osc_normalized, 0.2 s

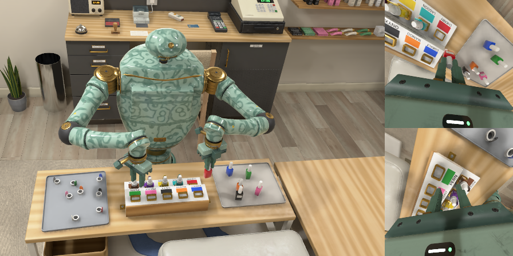R 485 -107 125, 1 1 -100, -74 -67 -1, 34. L 450 188 158, 0 1 -100, -34 94 1, 14. Base. Camera 1553 -163 1268, -76 18 -62, 15 98 9

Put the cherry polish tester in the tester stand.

[0.060, -0.217, -0.035, 0.009, 0.011, -0.229, 0.37, -0.065, -0.195, -0.150, -0.002, 0.005, -0.194, 1.00, 0.000, 0.000, 0.000]
